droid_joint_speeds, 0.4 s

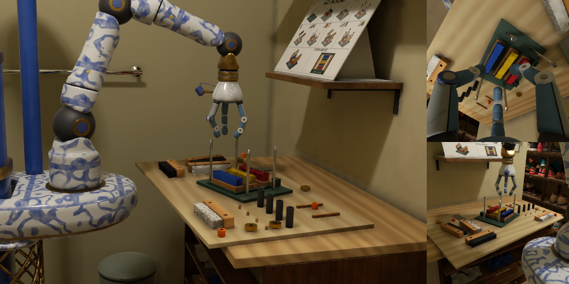R joints -22 16 -26 99 7 67 -27, 489 1 189, 0 0 -100, 93 36 0, 46, tips 0 -31 146, 27 16 147, -27 15 146. Torso joints 518. Base. Camera 73 -1382 445, 26 95 -20, 97 -26 3

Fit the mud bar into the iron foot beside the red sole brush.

[0.00, 0.00, 0.00, 0.00, 0.00, 0.00, 0.00, 0.17, 0.000, -0.102, 0.007, 0.089, 0.052, 0.006, -0.090, 0.052, 0.007, 0.000, 0.000, 0.000, 0.000]
